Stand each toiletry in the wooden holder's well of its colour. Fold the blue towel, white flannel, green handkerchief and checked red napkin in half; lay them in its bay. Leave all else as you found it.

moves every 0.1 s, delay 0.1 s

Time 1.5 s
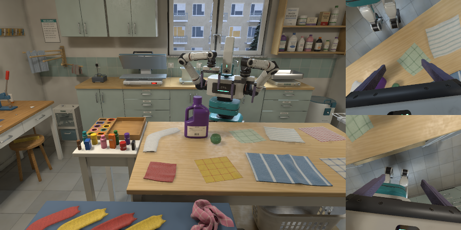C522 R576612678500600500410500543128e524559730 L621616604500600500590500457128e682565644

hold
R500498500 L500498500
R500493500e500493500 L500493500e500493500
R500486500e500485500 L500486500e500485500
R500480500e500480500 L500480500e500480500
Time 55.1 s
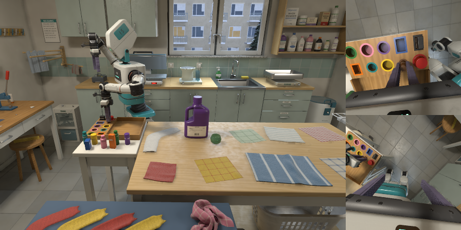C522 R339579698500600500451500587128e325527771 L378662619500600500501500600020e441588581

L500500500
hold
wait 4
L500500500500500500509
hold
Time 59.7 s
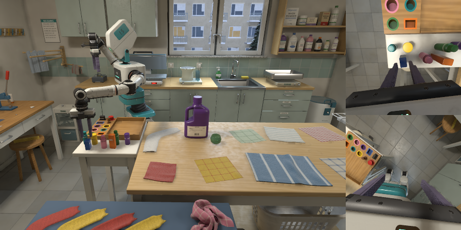C522 R339579698500600500451500587128e325527771 L369652536500600500599500512039e430587580

L500500500
hold
L500501500
L500504500
L500508500500501500500
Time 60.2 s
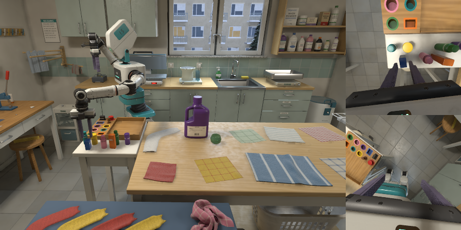C522 R339579698500600500451500587128e325527771 L369653536500600500599500512039e430587580

L499514500
L499519500500501500500
L500519500
L500516500500501501500
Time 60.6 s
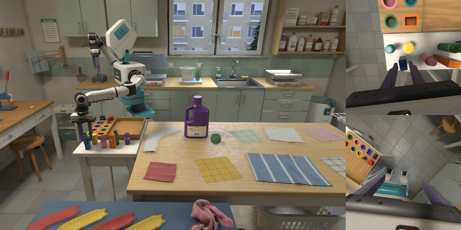C522 R339579698500600500451500587128e325527771 L369660536500600500599500510039e430589580

L500512500
L500508500
hold
hold
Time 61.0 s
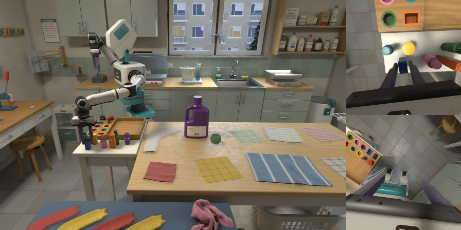C522 R339579698500600500451500587128e325527771 L369664536499600500600501510039e430591580

hold
L500500500500500500497
L500500500
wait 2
L500500500500500500497
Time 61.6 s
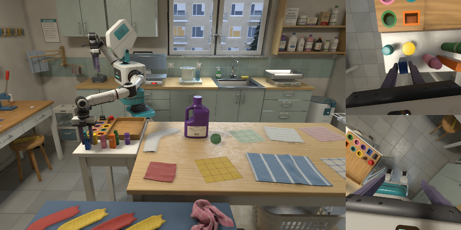C522 R339579698500600500451500587128e325527771 L369664536499600500600501510036e430591580

hold
L500500500500500500497
hold
L500500500500500500497
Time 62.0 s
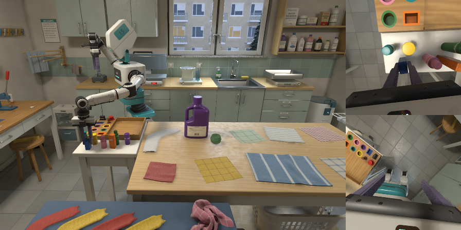C522 R339579698500600500451500587128e325527771 L369664536499600500600501510030e430591580

hold
L500500500500500500497
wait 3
L500495500
L500488500
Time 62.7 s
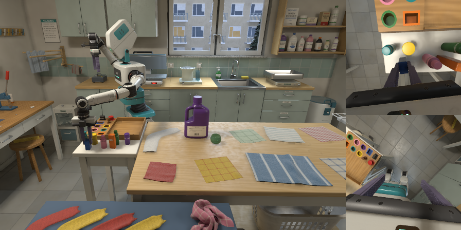C522 R339579698500600500451500587128e325527771 L369664536499600500600501510028e430591580

L500478500
L500470500500500499500
L500464500
L500462502
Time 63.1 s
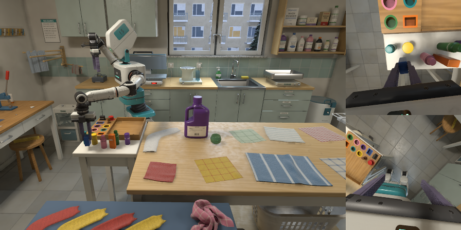C522 R339579698500600500451500587128e325527771 L369655536500600500600500510028e430588580

L500467507500497500500e501485500
L500475514500493500500
L499486523500489499500
L498495529500485499500
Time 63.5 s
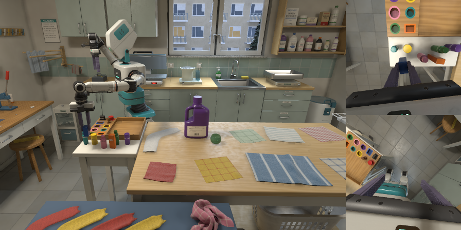C522 R339579698500600500451500587128e325527771 L369641540500600500599500515028e431583580

L498500533500483500500
L498501534500483501500
L498502534501483500500
L497502534501483500500
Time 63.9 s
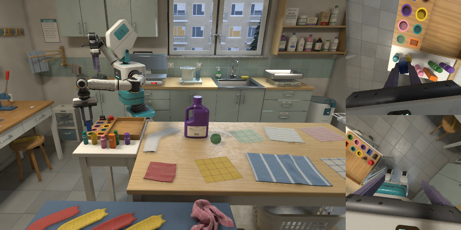C522 R339579698500600500451500587128e325527771 L368640554500600499592500538028e437583580

L497504533501483500500
L497505533501483500500
L496506533501483500500
L496507533501483500500
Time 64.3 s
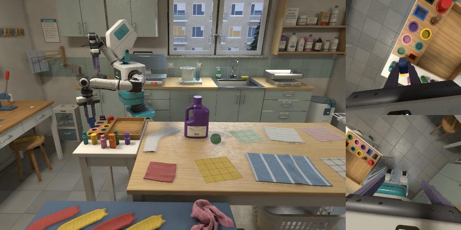C522 R339579698500600500451500587128e325527770 L366642568501600499579500561028e439584580

L496507533500483500500
L496506533500483501500
L496506534501483501500
L496506533501483500500
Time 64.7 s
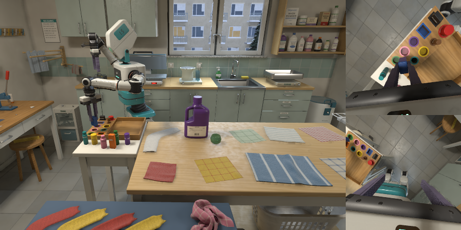C522 R339579698500600500451500587128e325527770 L364645583500600499561501579028e439585580

L495506533501483500500e489497500
L495506533501483500500
L497505534500483500500
L497504534500483500500
